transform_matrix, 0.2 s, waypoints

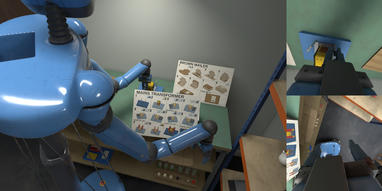R 590 -241 981, 0 0 -100, 0 -100 0, 94. L 554 441 944, 4 5 -100, -82 58 0, 15. Base. Camera 34 -693 1936, 31 69 -65, 92 -38 4
right matrix: 1.000 0.000 -0.001 0.590 0.000 -1.000 -0.001 -0.241 -0.001 0.001 -1.000 0.981; gripper: 0.094
left matrix: -0.577 -0.816 0.040 0.554 -0.814 0.578 0.048 0.441 -0.062 -0.005 -0.998 0.944; gripper: 0.015
base: 0.000 0.000 0.000

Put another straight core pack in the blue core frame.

right matrix: 1.000 0.000 -0.001 0.590 0.000 -1.000 0.000 -0.242 -0.001 0.000 -1.000 0.982
left matrix: -0.578 -0.816 0.011 0.555 -0.816 0.578 0.013 0.440 -0.017 -0.001 -1.000 0.934; gripper: 0.000
